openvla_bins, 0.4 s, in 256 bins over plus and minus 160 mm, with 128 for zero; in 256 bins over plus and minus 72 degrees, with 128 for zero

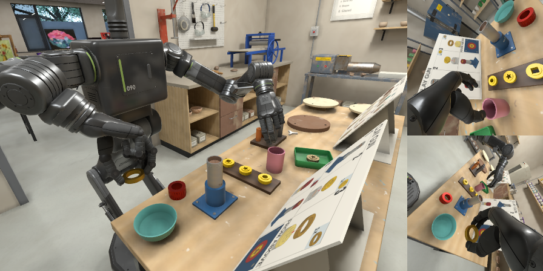R -146 77 424, 24 95 19, 76 -30 58, 38, tips 16 20 125, 24 73 126, 7 72 125, -10 43 56, -22 42 51. L 224 -2 693, 34 88 33, 24 -42 87, 58, tips 15 -10 125, 24 -83 125, 6 -83 125, -10 -40 66, -22 -39 59. Base. Camera 1247, -4 -91 -42

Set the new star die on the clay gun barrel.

128 128 128 128 128 128 61 128 128 128 128 128 128 128 128 128 128 128 128 128 128 128 82 163 131 129 145 137 156 128 128 128 128 128 128 128 128 128 128 128 128 128 128 128 128 128 128
